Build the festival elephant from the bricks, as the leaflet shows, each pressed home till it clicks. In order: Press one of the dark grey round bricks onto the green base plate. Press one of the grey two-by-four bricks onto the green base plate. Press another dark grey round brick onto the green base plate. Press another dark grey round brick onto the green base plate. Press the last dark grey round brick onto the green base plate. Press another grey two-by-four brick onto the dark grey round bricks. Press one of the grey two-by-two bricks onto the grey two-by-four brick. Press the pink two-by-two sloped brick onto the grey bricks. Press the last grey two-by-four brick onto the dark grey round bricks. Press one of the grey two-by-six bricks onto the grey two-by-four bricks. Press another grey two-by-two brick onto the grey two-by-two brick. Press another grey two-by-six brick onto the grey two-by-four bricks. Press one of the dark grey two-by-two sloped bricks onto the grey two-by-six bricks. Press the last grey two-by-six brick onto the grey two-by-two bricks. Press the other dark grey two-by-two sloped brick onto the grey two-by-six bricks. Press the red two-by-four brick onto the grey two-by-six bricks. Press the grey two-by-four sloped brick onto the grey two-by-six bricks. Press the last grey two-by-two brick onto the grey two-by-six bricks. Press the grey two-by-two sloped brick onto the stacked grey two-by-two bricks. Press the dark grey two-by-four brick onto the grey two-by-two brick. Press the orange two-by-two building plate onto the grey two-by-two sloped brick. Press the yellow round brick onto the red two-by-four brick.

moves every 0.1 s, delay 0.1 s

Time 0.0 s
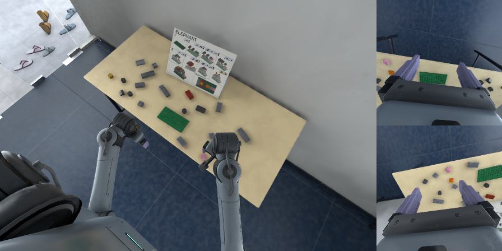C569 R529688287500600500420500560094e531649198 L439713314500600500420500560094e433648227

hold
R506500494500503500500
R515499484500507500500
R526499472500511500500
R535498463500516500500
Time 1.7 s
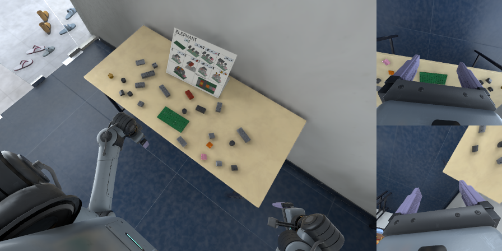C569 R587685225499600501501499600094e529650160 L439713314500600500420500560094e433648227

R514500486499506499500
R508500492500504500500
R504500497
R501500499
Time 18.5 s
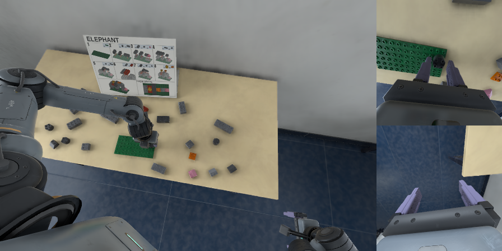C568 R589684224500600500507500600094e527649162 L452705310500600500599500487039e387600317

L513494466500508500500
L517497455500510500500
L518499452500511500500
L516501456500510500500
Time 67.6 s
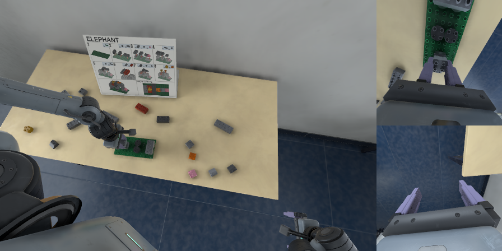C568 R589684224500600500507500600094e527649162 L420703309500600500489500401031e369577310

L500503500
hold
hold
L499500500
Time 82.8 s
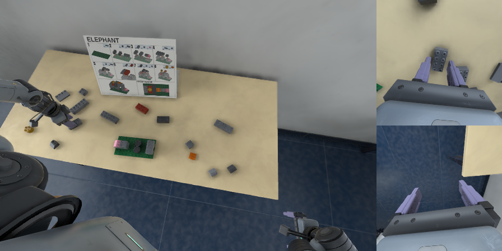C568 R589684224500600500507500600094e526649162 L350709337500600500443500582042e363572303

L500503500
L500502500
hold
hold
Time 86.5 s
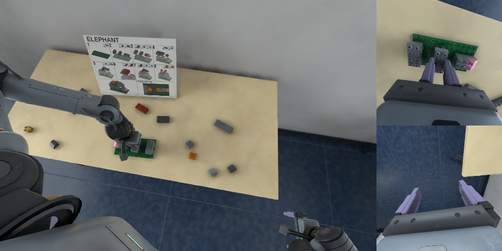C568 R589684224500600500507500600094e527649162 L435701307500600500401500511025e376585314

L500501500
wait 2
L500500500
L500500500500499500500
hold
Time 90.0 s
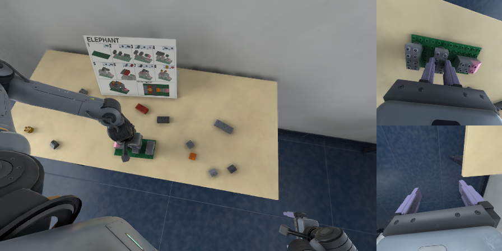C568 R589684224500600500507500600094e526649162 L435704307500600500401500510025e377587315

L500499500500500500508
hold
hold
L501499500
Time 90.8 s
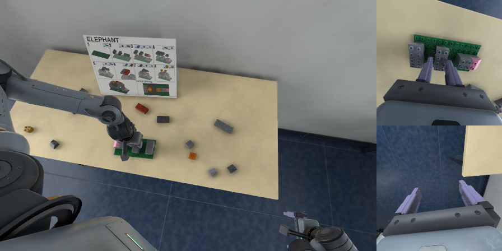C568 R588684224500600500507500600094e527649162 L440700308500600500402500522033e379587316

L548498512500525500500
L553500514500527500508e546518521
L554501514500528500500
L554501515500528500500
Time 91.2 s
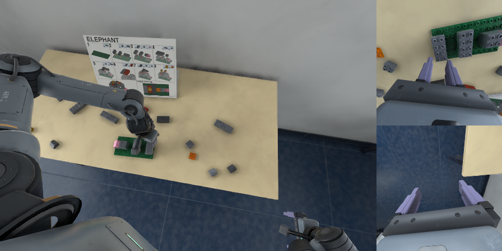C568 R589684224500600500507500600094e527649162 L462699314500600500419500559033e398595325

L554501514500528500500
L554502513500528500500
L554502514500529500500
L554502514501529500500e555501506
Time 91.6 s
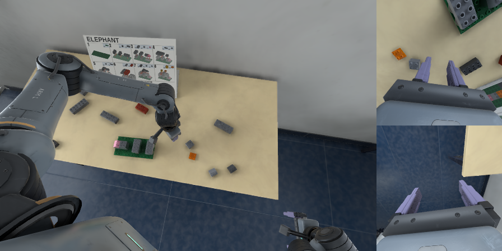C568 R589684224500600500507500600094e527649162 L484700319500600499447501585041e420600329

L554502514501528500500
L554502514500528500500
L554503514500528500500
L554503514500528499500
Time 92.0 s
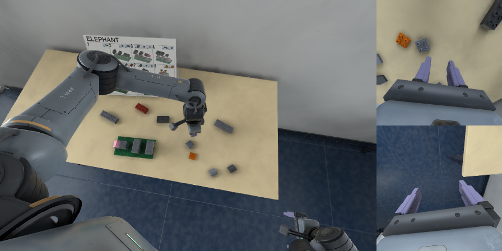C568 R589684224500600500507500600094e527649162 L511701327500600500494500600041e445599328

L554502514500529499500
L552502514501528500500
L548503513501525500500
L542505511500522500500
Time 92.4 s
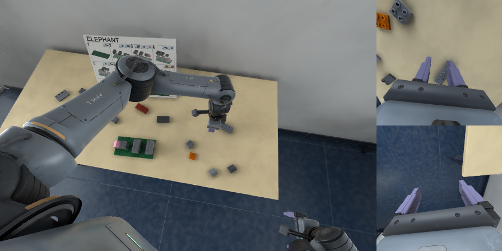C568 R589684224500600500507500600094e527649162 L531702332500600499531501595041e471597319

L529508508500516500500
L517509505501510499500
L506510504501505500500
L500508502
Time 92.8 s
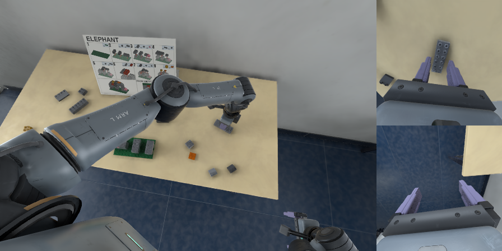C568 R589684224500600500507500600094e527649162 L542706335500600499551501586041e486599306

hold
L500501501
hold
hold
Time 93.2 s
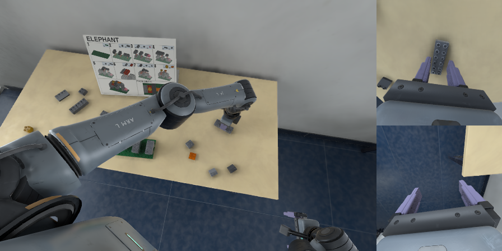C568 R589684224500600500507500600094e527649162 L543707335500600500551501586041e487600305

hold
hold
L499502500
L498505499
L498506498
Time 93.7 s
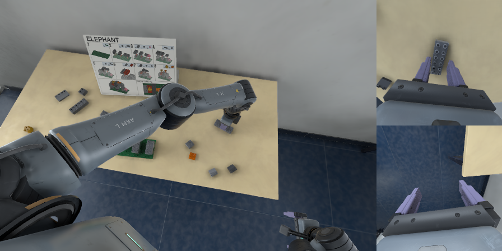C568 R589684224500600500507500600094e527649162 L542707335500600500551500586041e487601304

L499505499
L500504500
hold
L500501499
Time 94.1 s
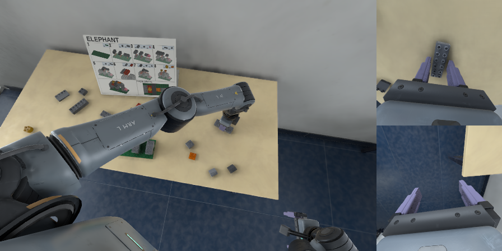C568 R589684224500600500507500600094e527649162 L542709334500600500551501586041e488602302

hold
L500500501500500500460
hold
hold
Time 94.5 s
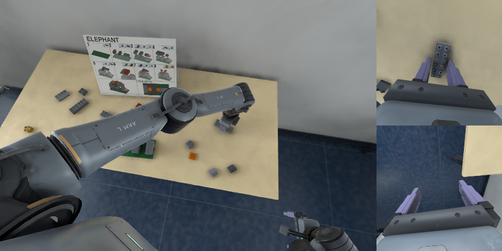C568 R589684224500600500507500600094e527649162 L542710335500600500551501586041e488602302

hold
hold
hold
hold
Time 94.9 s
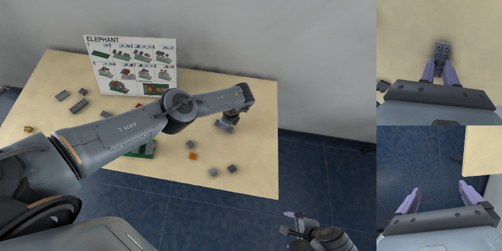C568 R589684224500600500507500600094e527649162 L542710335500600500551501586025e488602302

hold
L497492499
L492485497500499500500
L479485495500497500500
L468489490500495500500
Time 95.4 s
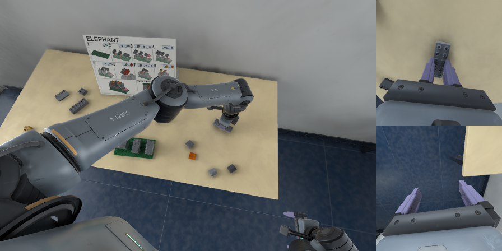C568 R589684224500600501507499600094e526649162 L538705333499600500549500587025e477599314

L458491486500495499500
L451492482499494500500
L445493481499493500500
L445493481499494500500
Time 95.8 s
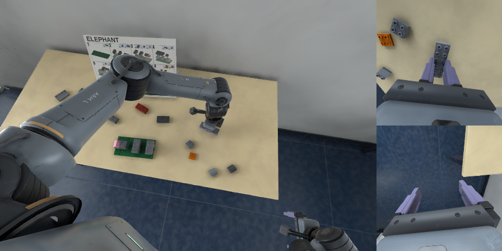C568 R589684224500600500507500600094e527649162 L517701327500600501540499592025e451598327

L445493480499494500500
L446493480499493500500
L445493481499493501500
L445493481499494501500e450491501
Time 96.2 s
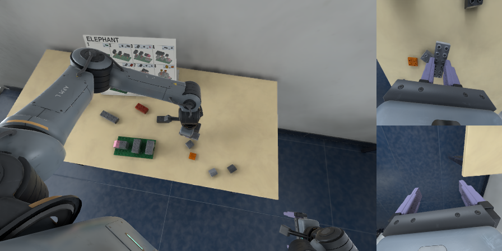C568 R589684224500600500507500600094e527649162 L492698318500600500530500595025e427597331

L445493481500494500500e450489498
L445493482500493500500
L445493482499493500500
L445493482499493500500
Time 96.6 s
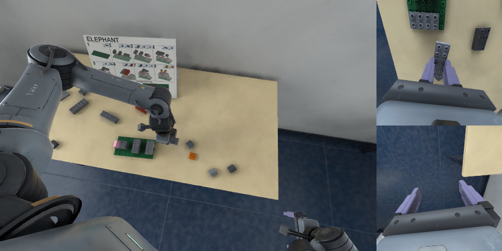C568 R589684224500600500507500600094e526649162 L464694309500600500519500598025e403593328

L447494483500493500500
L451495484500494500500
L461499487500495500500
L474504492500497500500
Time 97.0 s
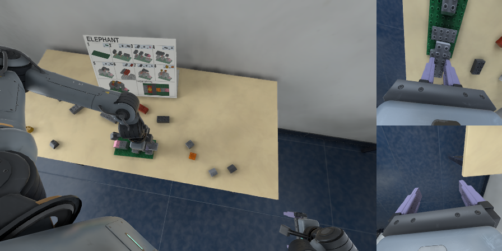C568 R589684224500600500507500600094e527649162 L446692303500600500511500599025e383586320

L487508496
L496508499
L500506500
L501504500
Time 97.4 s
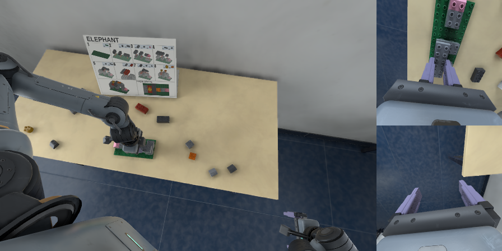C568 R589684224500600500507500600094e527649162 L443696302500600500510500599025e381586318

L500502500500499500500
L500501500
hold
hold
hold
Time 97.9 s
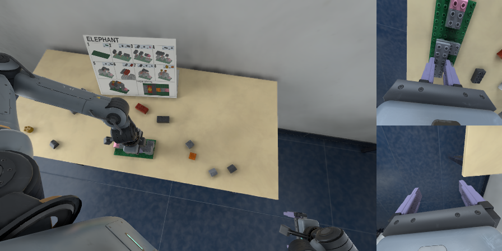C568 R589684224500600500507500600094e527649162 L443696302500600500509500600025e381586318

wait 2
L500502500
L500503499500501500500
L499504499
L499503500
L500503500
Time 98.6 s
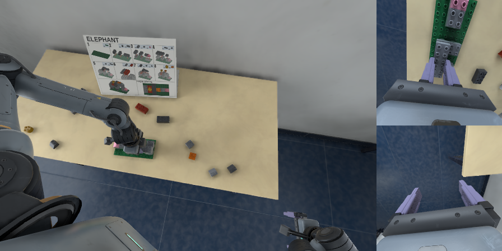C568 R589684224500600500507500600094e527649162 L443698302500600500510500599025e381587318

L500503500
hold
hold
L500505500
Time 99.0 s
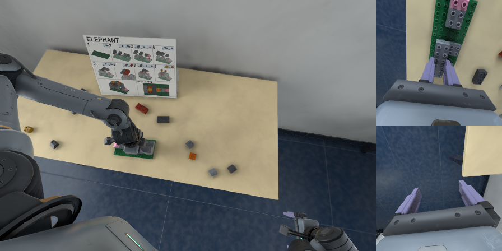C568 R589684224500600500507500600094e527649162 L443698302500600500510500599025e382587318

L500507500
L500509499
L500509499
L500509500
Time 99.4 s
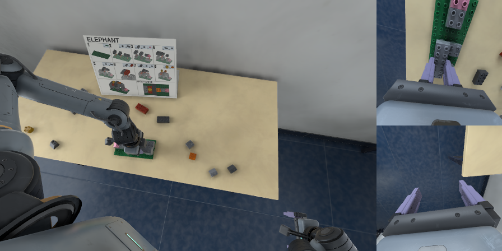C568 R589684224500600500507500600094e527649162 L443699302500600500511500599025e382588318

hold
hold
L500503500
L500500500500499500510
L500500500500500500508
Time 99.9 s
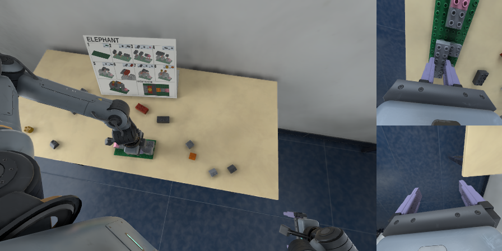C568 R589684224500600500507500600094e527649162 L443699302500600500510500599025e382588318

L500499500500500500500
hold
L501499500
L502492501500502500500
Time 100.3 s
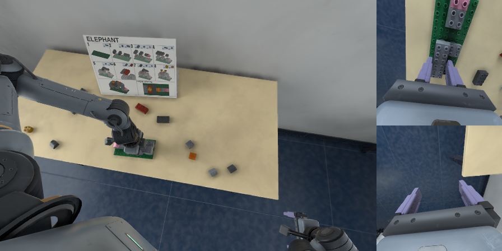C568 R589684224500600500507500600094e527649162 L443699302500600500510500599033e382587318

L506485501500505500500e504494504
L517488503500508500500
L531496505500511500500
L544500506500516500500
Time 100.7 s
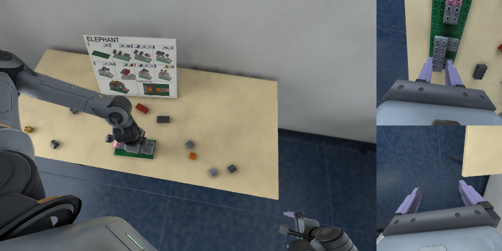C568 R589684224500600500507500600094e527649162 L448694303500600500519500598033e388588322

L551501508500519500514
L553504509500519501500
L553508509500519500500
L554511508500519500500e554511509
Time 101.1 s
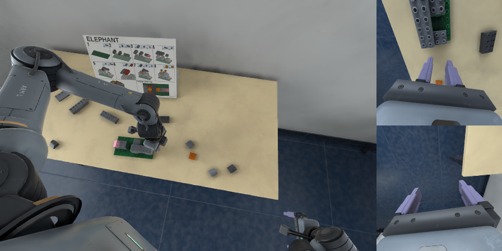C568 R589684224500600500507500600094e527649162 L473696307500600500549500587039e410595329

L552513508500519500500e554509505
L548513508500518500500
L541513506500516500500
L528513504501511499500
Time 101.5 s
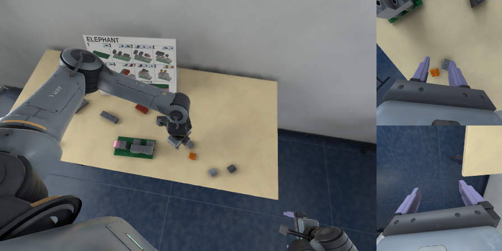C568 R589684224500600500507500600094e526649162 L493701310500600499569501572047e432600330

L515513502501507499500
L504511501
L501507501
L500503500
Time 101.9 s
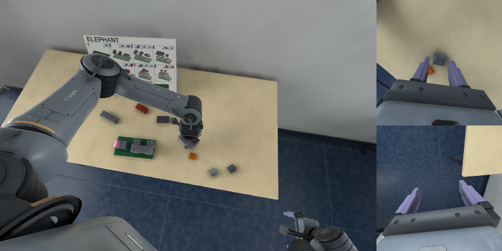C568 R589684224500600500507500600094e526649162 L499707311500600500575500566047e436602328

L500501500
hold
hold
L500505499
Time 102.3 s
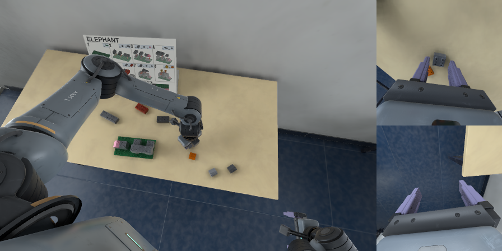C568 R589684224500600500507500600094e526649162 L499707311500600500575500566047e436602328

L500510499500501500500
L500513499
L500513499
L500508500
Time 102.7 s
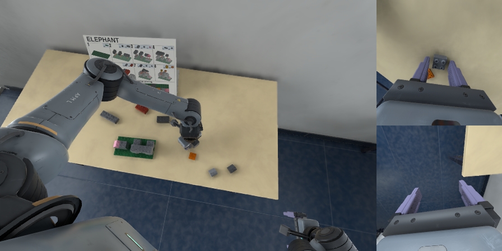C568 R589684224500600500507500600094e526649162 L499712311500600500576500565047e437605327

hold
hold
L500500500500501500460
L500500500500501500460
L500501500500500500460
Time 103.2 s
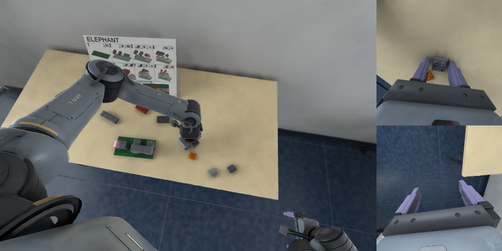C568 R589684224500600500507500600094e526649162 L499713311500600500576500564047e437605327

L500501500500500500460
L500501500500500500469
hold
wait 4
L498492499500501500500
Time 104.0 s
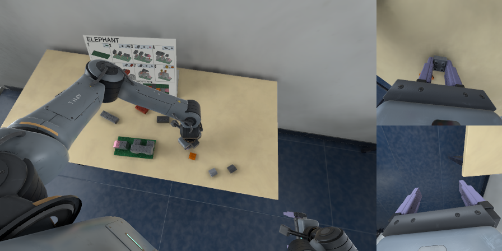C568 R589684224500600500507500600094e526649162 L499713311500600500576500565031e437605327

L493483499500503500500
L480478500500507500500
L465478500500511501500e469480510
L454479499499514501500
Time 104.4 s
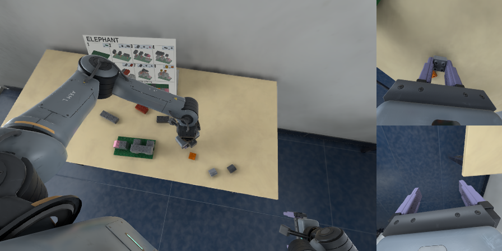C568 R589684224500600500507500600094e526649162 L493705310500600500581499558031e428599330

L451480499499515500500
L449481499500514500500
L448482499500514500500
L447486498500515500500
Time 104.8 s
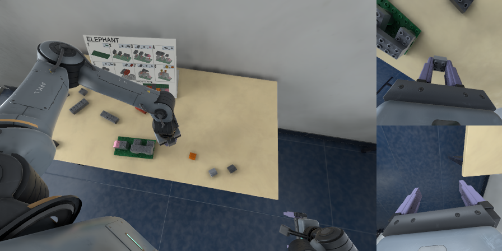C568 R589684224500600500507500600094e526649162 L471696310500600500592500539031e406590330

L447491498500515500500
L446496499500514500500
L445499499500514500500
L445500498500515500500
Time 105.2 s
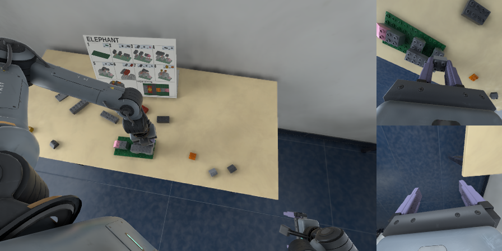C568 R589684224500600500507500600094e526649162 L447693309500600500598500517031e382581320

L447501499500515500500
L453502499500513500500
L462503499500511500500
L475509499500508501500
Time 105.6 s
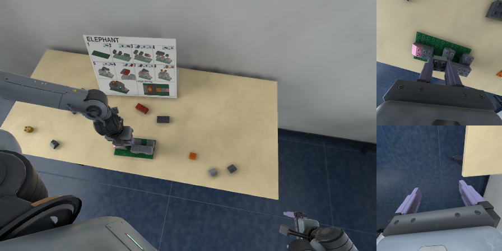C568 R589684224500600500507500600094e526649162 L423694308500600500600500495031e367573308

L487513500500505500500
L496512500500503500500
L499509500
L500505500
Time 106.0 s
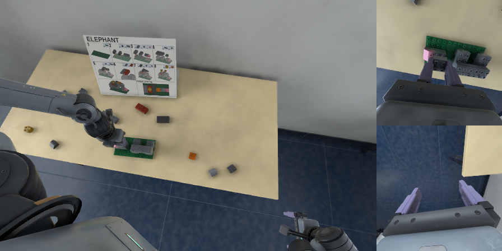C568 R589684224500600500507500600094e526649162 L419699308500600500599500490031e367574308

L500503500
hold
L500501500
hold
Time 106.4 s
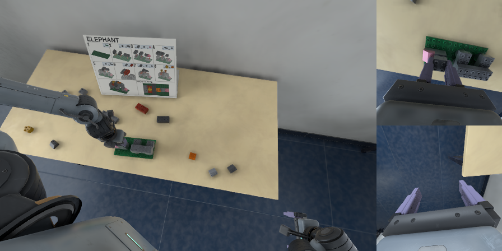C568 R589684224500600500507500600094e527649162 L419700308500600500599500490031e367575308

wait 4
L501501500
L501503500
L500503500
L500503500
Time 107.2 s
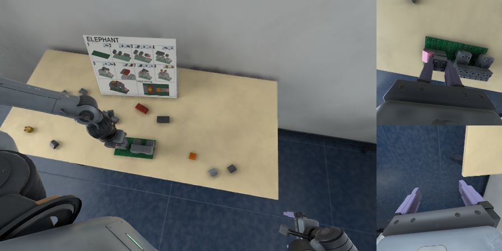C568 R589684224500600500507500600094e527649162 L419700308500600500599500490031e368575309

L500504500
L500505500
L500506499
L500507499
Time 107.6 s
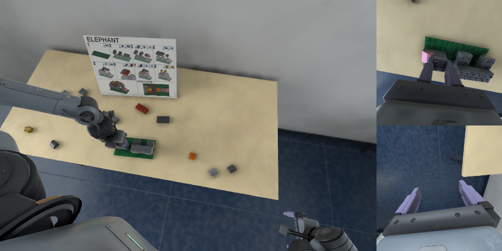C568 R589684224500600500507500600094e527649162 L419701308500600500599500490031e368576309

hold
hold
L500503500
L500500500500500500510
L500500500500500500508
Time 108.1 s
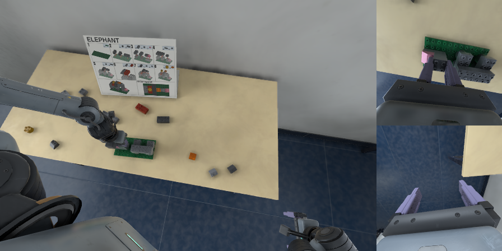C568 R589684224500600500507500600094e527649162 L419702308500600500599500490031e368576309

hold
hold
L500498500
L500489500
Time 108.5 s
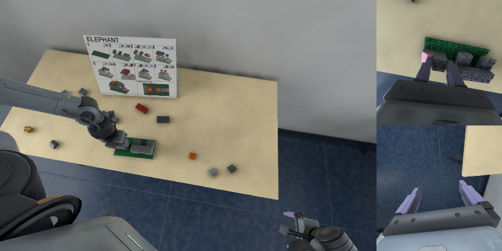C568 R589684224500600500507500600094e527649162 L419701308500600500599500490039e368576309

L499480502500501500500
L493482511500504500500
L486489522500507500500
L477496535500509500500
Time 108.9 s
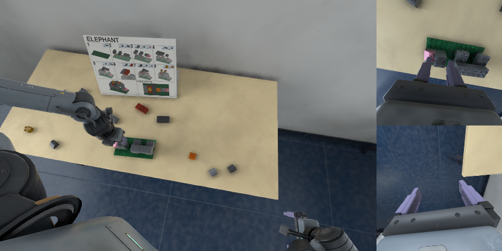C568 R589684224500600500507500600094e526649162 L416694313500600500599500484039e364571305

L471501545500511500540
L469507549500512500540
L470512548500512500540
L471516545500511500540
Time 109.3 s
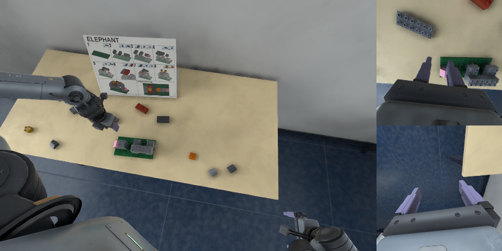C568 R589684224500600500507500600094e527649162 L403697334500600500594500467040e364571305

L474517541500510500540
L481517529500508500539
L489516517501506500500
L495513507
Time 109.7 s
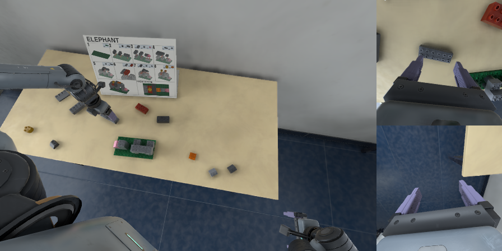C568 R589684224500600500507500600094e527649162 L395704347501600499590499456079e369575310

L499509501
hold
L501501500
hold
